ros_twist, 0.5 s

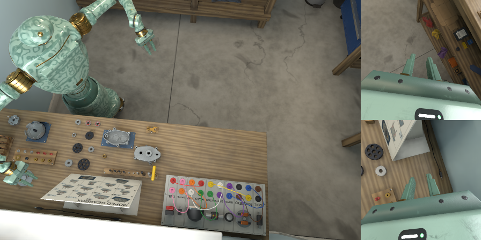R 468 -601 157, 55 -3 -83, 37 -89 28, 30. L 484 403 154, 56 -10 -82, -18 -98 -1, 30. Base. Camera 1171 -269 1477, -19 28 -94, 82 58 1

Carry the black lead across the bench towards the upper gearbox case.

right_twist: {linear: {x: 0.005, y: -0.076, z: -0.054}, angular: {x: 0.00, y: 0.00, z: 0.01}}
right_gripper: {position: 0.027}
left_twist: {linear: {x: 0.000, y: 0.000, z: 0.000}, angular: {x: 0.00, y: 0.00, z: 0.00}}
left_gripper: {position: 0.030}
cmd_vel: {linear: {x: 0.000, y: 0.001}, angular: {z: -0.001}}
